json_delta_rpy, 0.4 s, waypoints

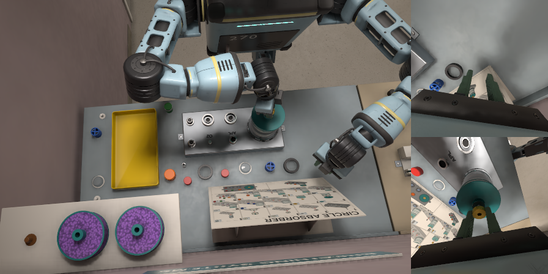R 361 11 201, 9 25 -96, -94 34 0, 27. L 540 184 92, 0 0 -100, 77 64 0, 31. Base. Camera 736 -205 1133, -31 0 -95, 7 100 -2

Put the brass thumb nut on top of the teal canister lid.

{"right": {"position": {"x": 0.1, "y": -0.3, "z": -5.7}, "grip": 0.19}, "left": {"position": {"x": -0.1, "y": -0.2, "z": 0.2}}, "base": {"forward": -0.2, "left": 0.0, "turn_left": 0.0}}
